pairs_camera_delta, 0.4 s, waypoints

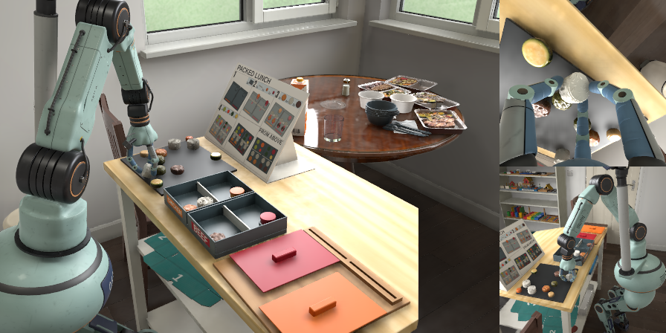R -333 3 1585, 4 91 42, -68 -29 67, 36, tips 0 -41 147, 17 9 149, -15 9 147. Base. Camera 752, 0 -89 -45

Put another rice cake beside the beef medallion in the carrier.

position x=+1 y=-25 z=-13 rotation rx=+0.3 ry=+1.1 rz=+0.1 grip=-15 thumb thumb_x=+0 thumb_y=+3 thumb_z=-1 index index_x=-1 index_y=-3 index_z=-1 middle middle_x=+1 middle_y=-1 middle_z=+0 | base forward=+0 left=+0 turn_left=+0.0
